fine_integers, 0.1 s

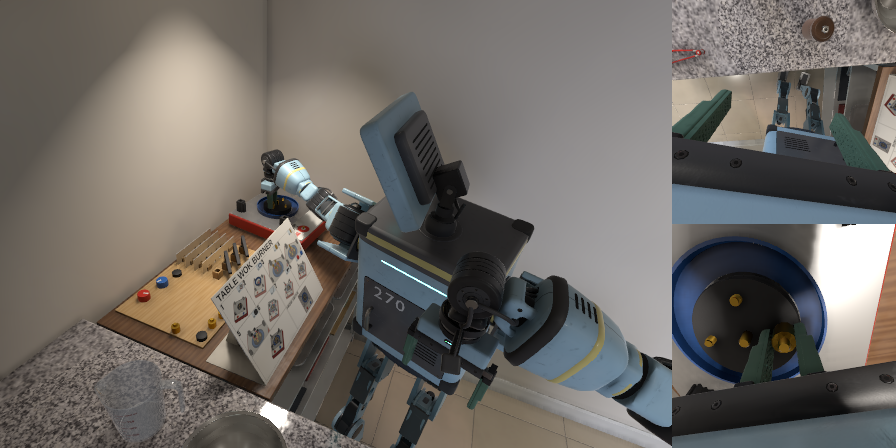R -206 -803 989, 0 0 -100, 95 31 0, 24. L 326 166 1287, 0 0 -100, 0 -100 0, 110. Base. Camera 775 233 1825, -69 -48 -54, -62 77 10
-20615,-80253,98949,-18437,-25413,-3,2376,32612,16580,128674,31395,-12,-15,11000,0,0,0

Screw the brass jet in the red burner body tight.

-20642,-80251,98950,-18429,-25419,12,3876,32609,16583,128673,31394,-12,-15,11000,-5,0,-1
